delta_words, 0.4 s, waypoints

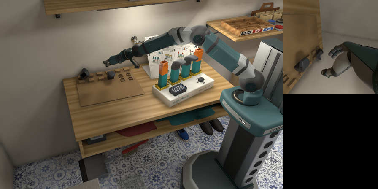R -175 751 1270, -30 62 72, -92 0 -38, 57, tips 15 11 125, 24 83 125, 6 83 126. Base. Camera 1751, 1 62 78, 100 -1 0

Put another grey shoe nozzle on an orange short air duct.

R left 24 down 94 away 69 cw 4 open 1t500500500i500500500m500500500 B500500500
